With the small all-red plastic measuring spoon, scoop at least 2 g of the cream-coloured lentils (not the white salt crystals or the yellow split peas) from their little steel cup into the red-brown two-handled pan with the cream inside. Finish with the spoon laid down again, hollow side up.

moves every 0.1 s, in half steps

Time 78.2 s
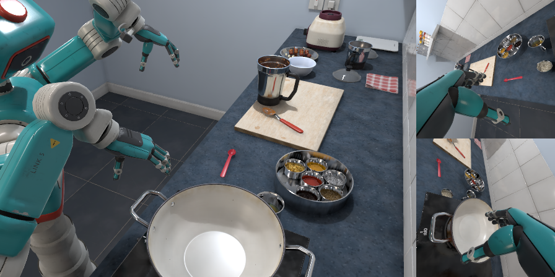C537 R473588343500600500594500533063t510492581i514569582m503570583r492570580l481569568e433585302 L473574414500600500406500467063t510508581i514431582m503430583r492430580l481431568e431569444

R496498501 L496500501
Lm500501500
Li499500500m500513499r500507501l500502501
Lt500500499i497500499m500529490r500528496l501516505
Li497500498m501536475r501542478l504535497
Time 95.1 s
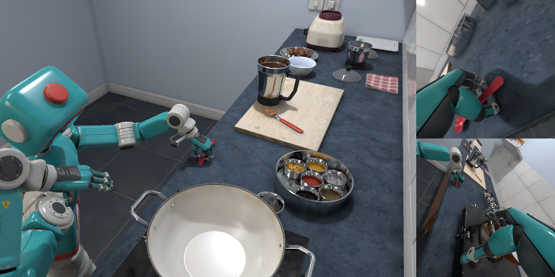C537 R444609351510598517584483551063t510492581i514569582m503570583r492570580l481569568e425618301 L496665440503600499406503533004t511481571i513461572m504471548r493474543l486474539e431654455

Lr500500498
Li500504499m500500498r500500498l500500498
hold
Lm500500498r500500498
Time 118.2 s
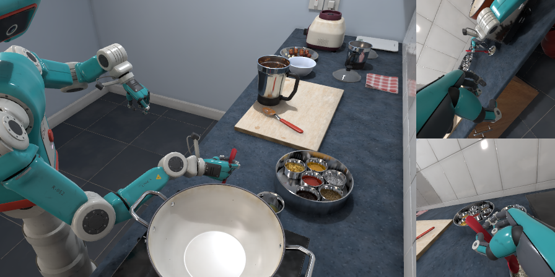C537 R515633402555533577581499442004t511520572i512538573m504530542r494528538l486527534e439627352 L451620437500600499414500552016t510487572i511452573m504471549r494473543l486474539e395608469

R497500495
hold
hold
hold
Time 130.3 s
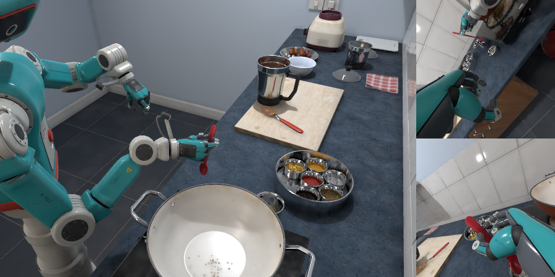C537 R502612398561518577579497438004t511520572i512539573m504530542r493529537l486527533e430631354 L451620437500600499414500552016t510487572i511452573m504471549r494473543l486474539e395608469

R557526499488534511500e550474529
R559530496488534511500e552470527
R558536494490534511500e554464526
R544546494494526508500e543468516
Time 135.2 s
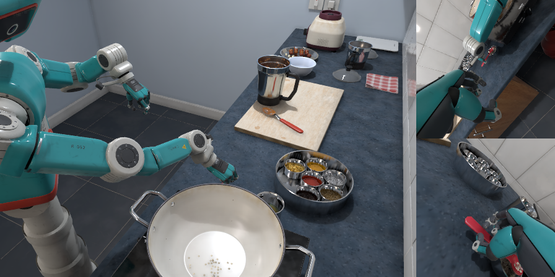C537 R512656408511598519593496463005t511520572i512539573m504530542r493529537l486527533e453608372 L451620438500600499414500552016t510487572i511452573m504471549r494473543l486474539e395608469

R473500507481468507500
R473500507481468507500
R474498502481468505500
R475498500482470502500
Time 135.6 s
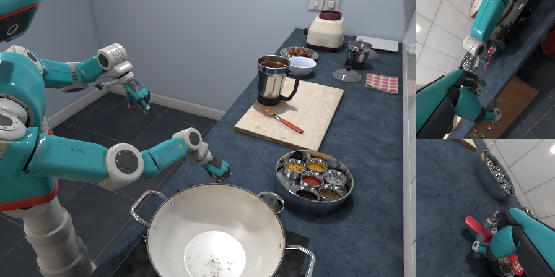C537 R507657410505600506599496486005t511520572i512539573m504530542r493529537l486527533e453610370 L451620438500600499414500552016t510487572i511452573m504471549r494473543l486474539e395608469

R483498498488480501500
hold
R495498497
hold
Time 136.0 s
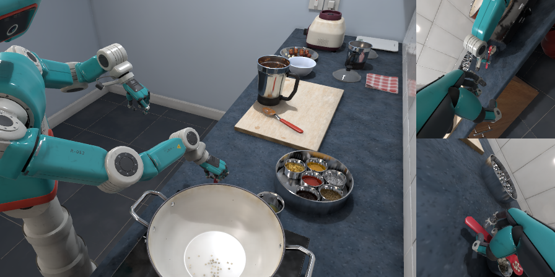C537 R506657410504600503600496492005t511520572i512539573m504530542r493529537l486527533e452611368 L451620438500600499414500552016t510487572i511452573m504471549r494473543l486474539e395608469

hold
hold
R508490506512502497500
R516484515521502495500
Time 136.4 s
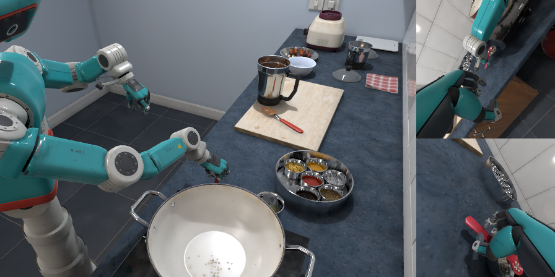C537 R507656411505600508600495491005t511520572i512539573m504530542r493529537l486527533e452611369 L451620438500600499414500552016t510487572i511452573m504471549r494473543l486474539e395608469

R519482518527502493500
R521480518529504493500
R523478517531508493500
R524476515533510492500
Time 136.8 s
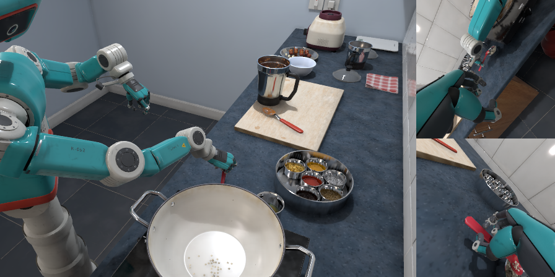C537 R513652416511595529599493486005t511520572i512539573m504530542r493529537l486527533e453609370 L451620438500600499414500552016t510487572i511452573m504471549r494473543l486474539e395608469

R523476509535512490500
R519476502535516490500
R515476492535518490500
R511476485532520488500
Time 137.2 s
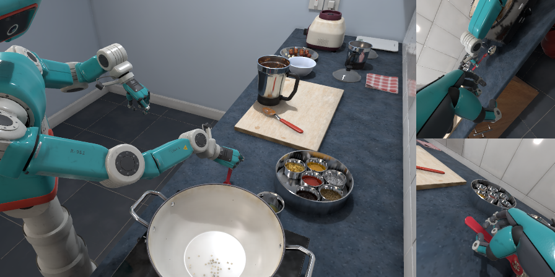C537 R517648418521586547596491474005t511520572i512539573m504530542r493529537l486527533e453609369 L451620438500600499414500552016t510487572i511452573m504471549r494473543l486474539e395608469

R510480481528526489500
R509482477524530490500
R507484476520532489500
R507486476518534490500
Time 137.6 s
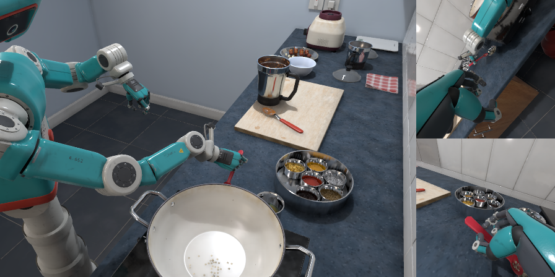C537 R520644414540573555586490451005t511520572i512539573m504530542r493529537l486527533e452613366 L451620438500600499414500552016t510487572i511452573m504471549r494473543l486474539e394608469

R504486474516536490500
R502488473516536488500
R502488473515536486500
R500486473515534486500
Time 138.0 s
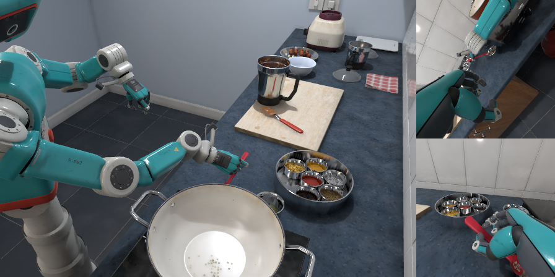C537 R522641409560562550570490429005t511520572i512539573m504530542r493529537l486527533e450615367 L451620438500600499414500552016t510487572i511452573m504471549r494473543l486474539e395608469

R497486472517532484500
R495486470518530481500e498502500
R491486469522526478500
R488486468522522478500
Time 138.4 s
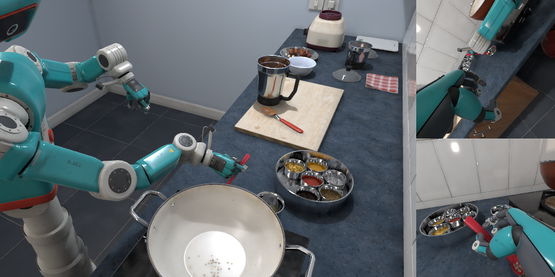C537 R522638404576548544554492416005t511520572i512539573m504530542r493529537l486527533e448617367 L451620438500600499414500552016t510487572i511452573m504471549r494473543l486474539e395608469

R485496471518514481500
R484508475513508485500
R485516481508502490500
R489520488
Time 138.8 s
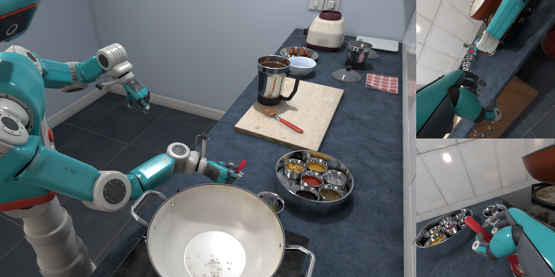C537 R519640399583535543547495412005t511520572i512539573m504530542r493529537l486527533e446620363 L451620438500600499414500552016t510487572i511452573m504471549r494473543l486474539e395608469

R490522492499500502500
R488522495496500507500
R488520495491498514500
R488516495487496522500
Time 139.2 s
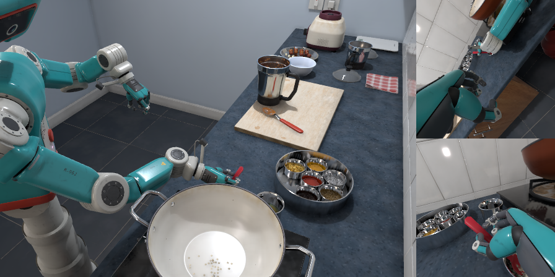C537 R518645398580543542549495413005t511520572i512539573m504530542r493529537l486527533e445621363 L451620438500600499414500552016t510487572i511452573m504471549r494473543l486474539e395608469

R492514494482496527500
R497516497480494529500
R502516501482490529500
R502514508482484527500
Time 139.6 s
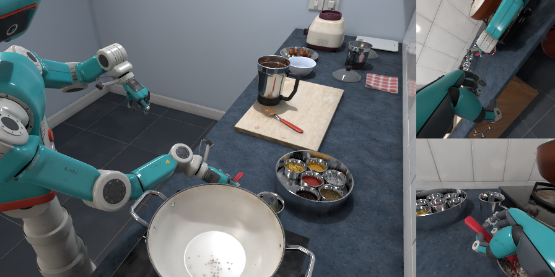C537 R517649399567564539555494417005t511520572i512539573m504530542r493529537l486527533e446620363 L451620438500600499414500552016t510487572i511452573m504471549r494473543l486474539e395608469

R501512512481480525500
R499512513481478523500
R499512513480478521500
R497512515478478522500
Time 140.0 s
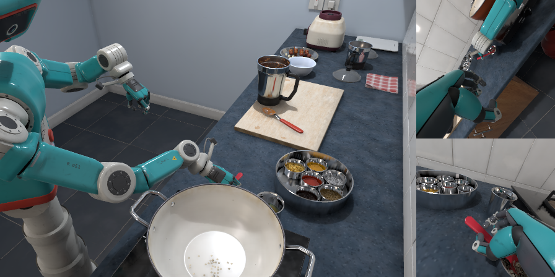C537 R517653402549579537568492427005t511520572i512539573m504530542r493529537l486527533e448617366 L451620438500600499414500552016t510487572i511452573m504471549r494473543l486474539e395608469

R495512515476478522500
R493510514476476522500
R489508513476474520500
R484506512478472518500e512476516
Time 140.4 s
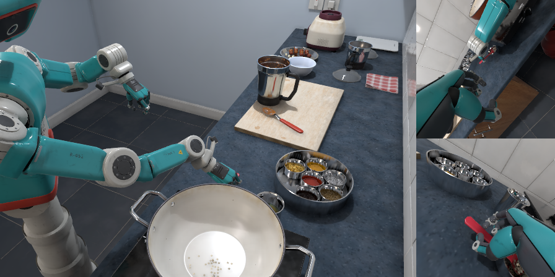C537 R516656406529591530581492442005t511520572i512539573m504530542r493529537l486527533e450612371 L451620438500600499414500552016t510487572i511452573m504471549r494473543l486474539e394608469

R480502511479470513500
R480500509480468511500
R478500509482468510500
R475496508481466509500
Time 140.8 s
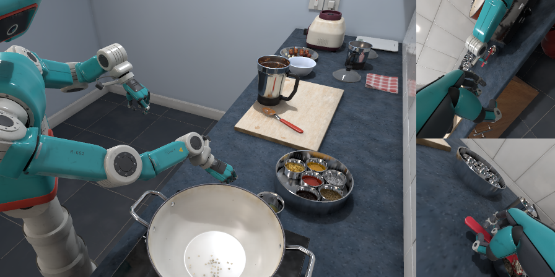C537 R512657409516597521593493464005t511520572i512539573m504530542r493529537l486527533e451611371 L451620438500600499414500552016t510487572i511452573m504471549r494473543l486474539e395608469

R473492507481464507500
R475492506484466504500
R482494502490480502500
hold
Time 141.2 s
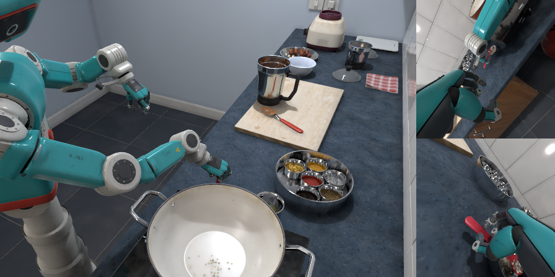C537 R508656410510599513598493483005t511520572i512539573m504530542r493529537l486527533e451613367 L451620437500600499414500552016t510487572i511452573m504471549r494473543l486474539e395608469

hold
hold
hold
hold
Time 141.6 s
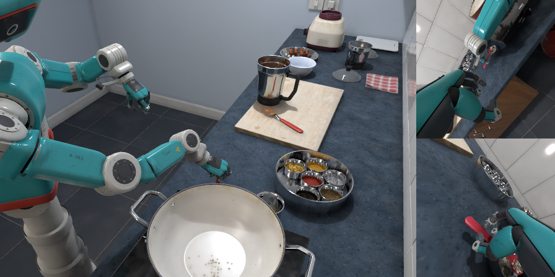C537 R508656410510599513598493483005t511520572i512539573m504530542r493529537l486527533e451613367 L451620438500600499414500552016t510487572i511452573m504471549r494473543l486474539e395608469

R509476496496496501500
R523450494492494502500
R528430487
R528420479496500501500
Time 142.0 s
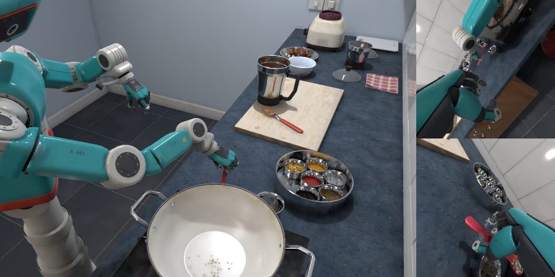C537 R513645409508599510599493486005t511520572i512539573m504530542r493529537l486527533e454609368 L451620438500600499414500552016t510487572i511452573m504471549r494473543l486474539e395608469

R527414469498506500500
R528414462498512500500
R531418456500518500500
R532422451500522500500
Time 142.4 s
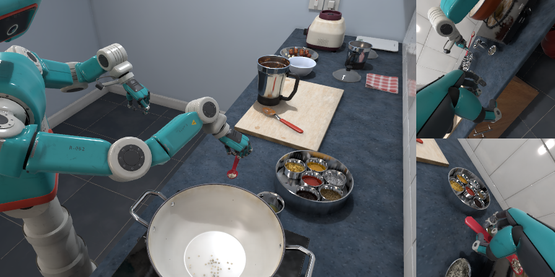C537 R520628401509599508597494476005t511520572i512539573m504530542r493529537l486527533e459602365 L451620437500600499414500552016t510487572i511452573m504471549r494473543l486474539e394608469

R532428445500524500500
R532434437500526498500
R529442431500530498500
R526450426502532500500
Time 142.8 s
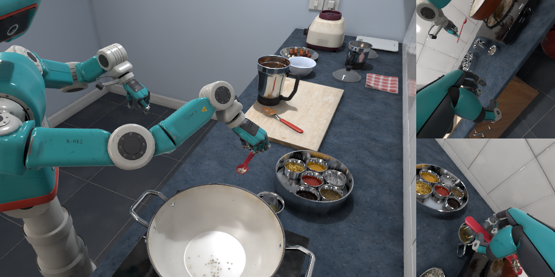C537 R527616390510599506591493460005t511520572i512539573m504530542r493529537l486527533e462593364 L451620437500600499414500552016t510487572i511452573m504471549r494473543l486474539e394608469

R521460423502530500500
R516470422501528498500
R510480422505524495500
R504488423507522494500e503500452
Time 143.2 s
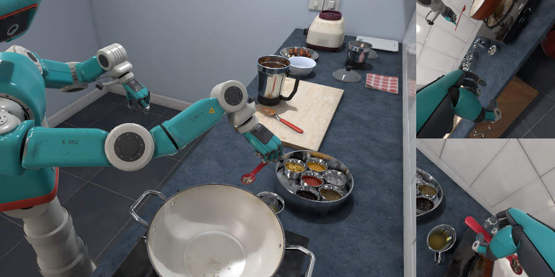C537 R531609372514599507580493440005t511520572i512539573m504530542r493529537l486527533e464588358 L451620437500600499414500552016t510487572i511452573m504471549r494473543l486474539e394608469

R496490425510518491500
R492486430512516489500
R487484435515512486500
R484484442519508483500
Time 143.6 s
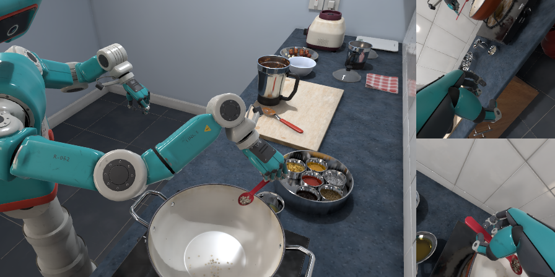C537 R531606358524596515572493431005t511520572i512539573m504530542r493529537l486527533e464592345 L451620437500600499414500552016t510487572i511452573m504471549r494473543l486474539e394608469

R476484452524504478500
R470486460525498476500
R467490467527492475500
R469494473527490477500
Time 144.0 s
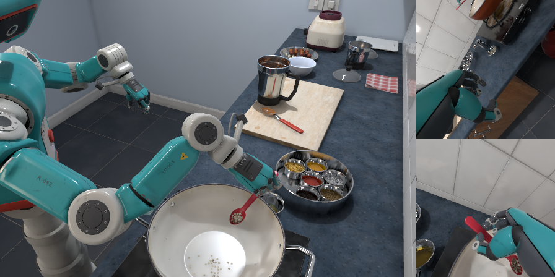C537 R526603351539586533573493432005t511520572i512539573m504530542r493529537l486527533e457599330 L451620437500600500414500552016t510487572i511452573m504471549r494473543l486474539e395608469

R469498474527490477500
R470500478529488477500
R470500478530488478500
R471500480530488478500t500507497r500499500l500500501
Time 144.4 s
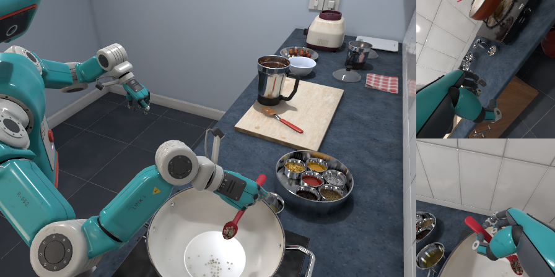C537 R520603346548570553577495437005t511520572i512539573m504530542r493529537l486527533e447604319 L451620437500600500414500552016t510487572i511452573m504471549r494473543l486474539e395608469

R473500482530488478500
R475498481530488480500
R477498481530490480500
R479498482530492480500
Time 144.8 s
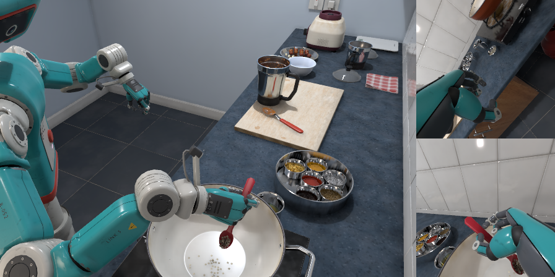C537 R516602343552548570582496442005t511520572i512539573m504530542r493528537l485527534e437609313 L451620437500600500414500552016t510487572i511452573m504471549r494473543l486474539e395608469

R481498482532492480500
R481498480532492480500
R480498478532492480500
R480500478531494482500
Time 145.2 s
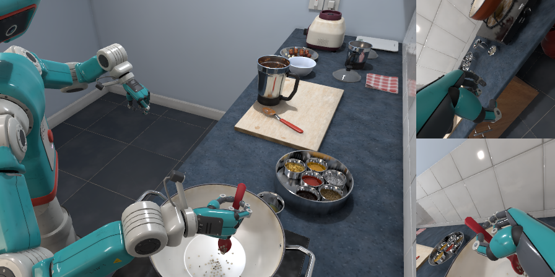C537 R513601339553526581584497446005t511520572i512539573m504530542r493528537l485527534e429613312 L451620437500600500414500552016t510487572i511452573m504471549r494473543l486474539e395608469

R486500485520496489500
hold
hold
hold
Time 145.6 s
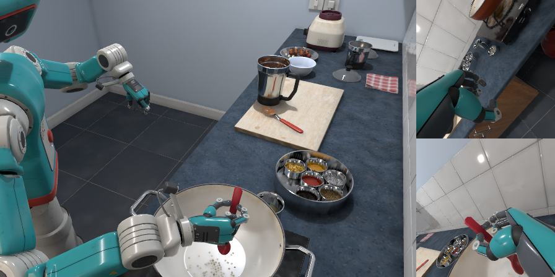C537 R511601337552516584585498447005t511520572i512539573m504530542r493528537l485527534e427614311 L451620437500600500414500552016t510487572i511452573m504471549r494473543l486474539e395608469

hold
hold
R497498503
hold
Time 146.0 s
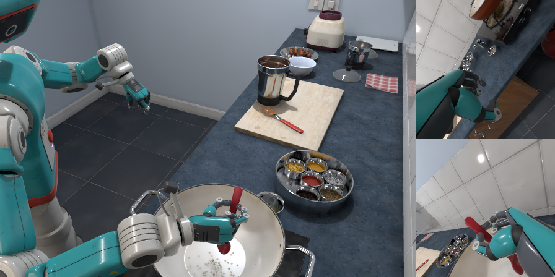C537 R511601338552516584585498447005t511520572i512539573m504530542r493528537l485527534e427614311 L451619437500600500414500552016t510487572i511452573m504471549r494473543l486474539e395608469

R497498503
hold
hold
R487482524507496494500
R477466549516492490500
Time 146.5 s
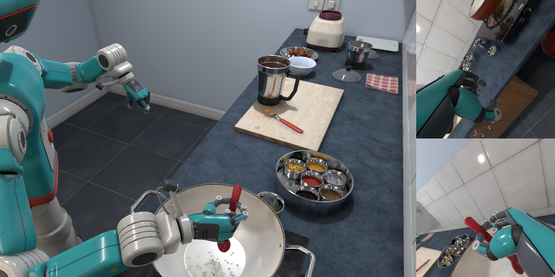C537 R511601338552515584585498447005t511520572i512539573m504530542r493528537l485527534e427615312 L451620437500600500414500552016t510487572i511452573m504471549r494473543l486474539e395608469

R467458570516486490500
R464458581511484493500
R465466585500482498500
R466476582488482503500
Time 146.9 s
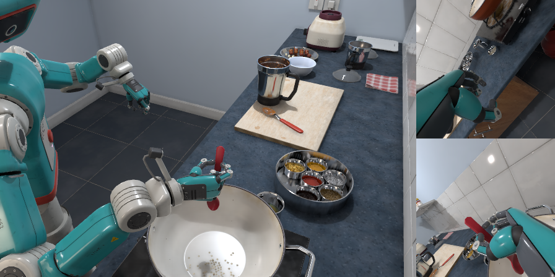C537 R505593353544505589590497456005t511520572i512539573m504530542r493528537l485527534e429619318 L451620437500600500414500552016t510487572i511452573m504471549r494473543l486474539e395608469

R469488575477484508500
R468498571473488508500
R464504581488496503500
R460510592509502496500
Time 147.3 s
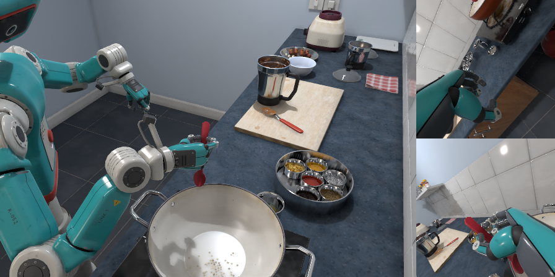C537 R498592372535520592594496465005t511520572i512539573m504530542r493528537l485527534e434620322 L451620437500600500414500552016t510487572i511452573m504471549r494473543l486474539e395608469

R463520595522508491500
R474530589524514490500
R503540563510524498500e469536596
R534546539493530504500e497510566
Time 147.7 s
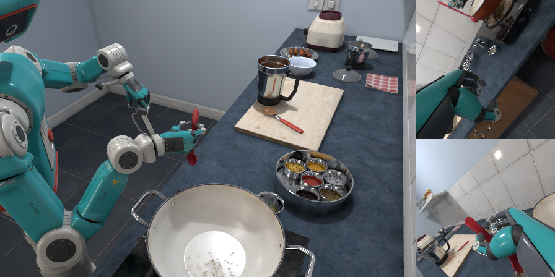C537 R494597390545506589589496455005t511520572i512539573m504530542r493528537l485527534e429631344 L451620438500600499414500552016t510487572i511452573m504471549r494473543l486474539e395608469

R549546523485534508500e519498547
R552544518484534510500e528492541
R554540518482534512500e536484539
R554540518482534512500e540478538
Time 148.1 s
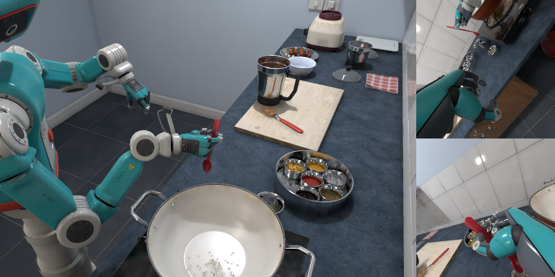C537 R506607395564519574576496435004t511520572i512539573m504530542r493528537l485527534e434630353 L451620437500600499414500552016t510487572i511452573m504471549r494473543l486474539e395608469

R553542514485534514500e543474535
R552546512487532513500e545470534
R552554510487532515500e545464534
R547560507489530515500e543462533
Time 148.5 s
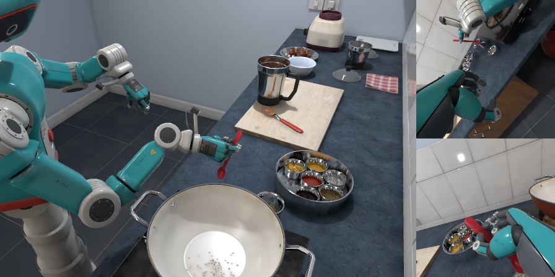C537 R518618398577533554559495419004t511520572i512539573m504530542r493528537l485527534e442624360 L451620438500600499414500552016t510487572i511452573m504471549r494473543l486474539e395608469

R529566501494520510500e524474525
R512568497499510502500
R499556494501504498500
R494540493503500495500
